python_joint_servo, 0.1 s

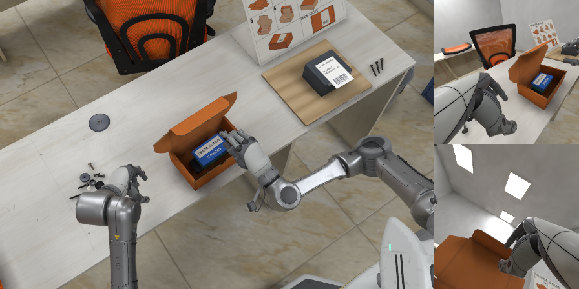R joints 50 26 -73 110 -53 -78 93, 628 46 191, 93 18 -33, 33 3 94, 16, tips 15 28 134, 16 73 136, 7 47 80, -11 43 71. L joints 34 50 -3 109 77 -87 25, 637 306 146, -15 -40 -90, -94 34 0, 31, tips 13 -18 134, 16 -83 136, 7 -47 80, -11 -44 71. Torso joints 574. Base. Camera 117 372 1302, 41 -24 -88, -52 -85 -1
right.servo_j([0.868, 0.462, -1.267, 1.915, -0.928, -1.356, 1.627])
right.gripper.move(0.016)
right.move_thumb(0.015, 0.028, 0.134)
right.move_index(0.016, 0.073, 0.136)
right.move_middle(0.007, 0.047, 0.080)
right.move_ring(-0.011, 0.043, 0.071)
left.servo_j([0.593, 0.867, -0.052, 1.898, 1.336, -1.519, 0.443])
left.gripper.move(0.031)
left.move_thumb(0.013, -0.018, 0.134)
left.move_index(0.016, -0.083, 0.136)
left.move_middle(0.007, -0.047, 0.080)
left.move_ring(-0.011, -0.044, 0.071)
torso.move(0.574)
base.move(0.000, 0.000, 0.000)

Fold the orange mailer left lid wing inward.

right.servo_j([0.861, 0.469, -1.282, 1.945, -0.936, -1.387, 1.615])
right.move_index(0.016, 0.074, 0.136)
left.servo_j([0.593, 0.865, -0.054, 1.897, 1.334, -1.518, 0.442])
left.move_thumb(0.013, -0.019, 0.134)
left.move_index(0.016, -0.083, 0.135)
base.move(0.010, 0.001, 0.005)
